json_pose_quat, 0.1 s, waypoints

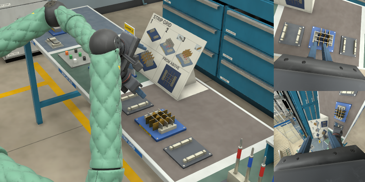R 661 -385 430, 72 41 -55, -55 -14 -82, 56. L 761 -221 168, 60 4 -80, 6 -100 0, 18. Camera 108 -1406 1026, 40 75 -53, 88 -47 0
{"right": {"position": [0.661, -0.385, 0.430], "rotation": [0.425, -0.727, 0.497, -0.208], "gripper": 0.056}, "left": {"position": [0.761, -0.221, 0.168], "rotation": [0.010, -0.947, -0.029, -0.319], "gripper": 0.018}}

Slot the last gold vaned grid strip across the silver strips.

{"done": true}
